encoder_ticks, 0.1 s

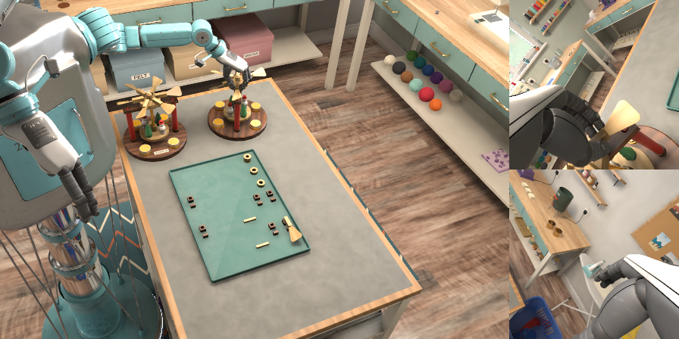R joints 112 29 -68 102 78 -109 73, 440 -115 615, 0 0 -100, 100 -8 0, 96, tips 15 -12 123, 21 106 124, 4 106 125. L joints -50 26 67 98 63 -52 -17, 89 686 198, 1 8 -100, -81 -58 -5, 13, tips 15 -33 124, 24 -62 125, 6 -61 126. Torso joints 558. Base. Camera 966 -324 1208, -42 54 -73, 76 65 4
3319,2375,1270,3209,2931,810,2873,96,15,-12,123,21,106,124,4,106,125,1475,2342,2808,3166,2762,1457,1855,13,15,-33,124,24,-62,125,6,-61,126,558,0,0,2048

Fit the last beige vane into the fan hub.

3319,2375,1270,3209,2931,810,2873,96,15,-12,123,21,106,124,4,106,125,1475,2342,2808,3166,2762,1457,1855,16,15,-31,124,24,-62,125,6,-63,126,558,0,0,2048
